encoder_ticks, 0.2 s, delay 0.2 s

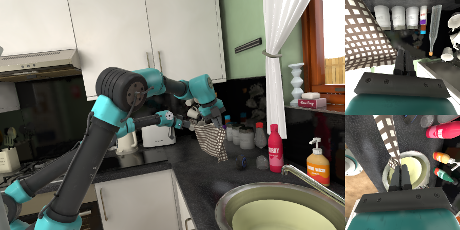R joints -1 22 81 -32 60 -35, 678 -420 288, 33 -13 -94, 65 -68 33, 3. L joints -22 71 27 -3 22 149, 965 -78 218, 81 -47 -35, 56 80 23, 2. Camera -161 -808 488, 79 59 -14, 58 -80 -13
2035,2303,2969,1688,2729,1645,3,1792,2856,2354,2017,2293,3739,2

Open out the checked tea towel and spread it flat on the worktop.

1995,2271,2863,1811,2779,1570,0,1796,2813,2425,2011,2308,3817,5
